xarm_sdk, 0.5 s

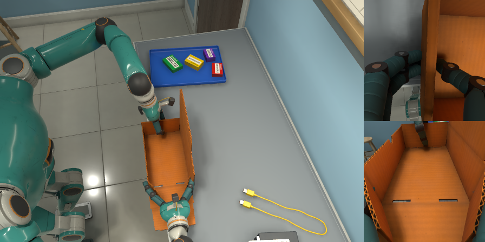R 526 -164 34, 3 97 -25, 100 -3 1, 126, tips 0 -77 144, 12 75 145, -12 75 146. L 538 53 26, 23 -9 -97, -8 -99 8, 14, tips 0 21 144, 12 -10 146, -12 -11 146. Base. Camera 466 -567 991, 13 54 -83, 98 -21 1
right.set_servo_cartesian([526.3, -164.4, 33.9, 178.5, -75.4, 89.7])
right.set_gripper_position(850)
right.move_thumb(0.0, -77.4, 144.1)
right.move_index(11.5, 75.2, 145.3)
right.move_middle(-11.5, 74.9, 145.6)
left.set_servo_cartesian([537.6, 53.3, 25.8, 175.6, -13.8, -3.5])
left.set_gripper_position(95)
left.move_thumb(0.0, 20.8, 144.5)
left.move_index(11.5, -10.3, 146.1)
left.move_middle(-11.5, -10.5, 145.9)
base.move(0.0, 0.0, 0.0)

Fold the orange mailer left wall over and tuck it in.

right.set_servo_cartesian([526.5, -163.6, 29.9, 177.9, -75.2, 89.5])
right.set_gripper_position(809)
right.move_thumb(0.0, -37.9, 152.1)
right.move_index(11.5, 52.8, 152.2)
right.move_middle(-11.5, 47.4, 152.7)
left.set_servo_cartesian([534.3, 55.9, 49.1, 192.3, -13.3, -6.0])
left.set_gripper_position(194)
left.move_thumb(0.0, 30.7, 144.7)
left.move_index(11.5, -22.9, 146.4)
left.move_middle(-11.5, -22.8, 146.2)
base.move(0.0, 0.1, 0.0)
